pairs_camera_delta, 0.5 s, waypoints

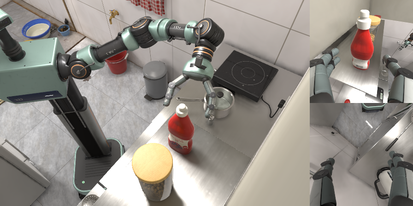R -709 526 988, 7 57 82, 99 -13 1, 126, tips 0 -75 146, 12 74 147, -12 74 147. L 95 11 736, -29 95 -14, -93 -25 25, 106, tips 0 62 146, 12 -61 147, -12 -60 147. Camera 2272, -7 -57 -82

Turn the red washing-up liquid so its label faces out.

R: position x=+0 y=+1 z=+0 rotation rx=+0.0 ry=+0.0 rz=+0.0 | L: position x=-40 y=-7 z=-22 rotation rx=-1.2 ry=-16.3 rz=-24.6 grip=+1 thumb thumb_x=+0 thumb_y=+0 thumb_z=+0 index index_x=+0 index_y=-1 index_z=+0 middle middle_x=+0 middle_y=-1 middle_z=+0
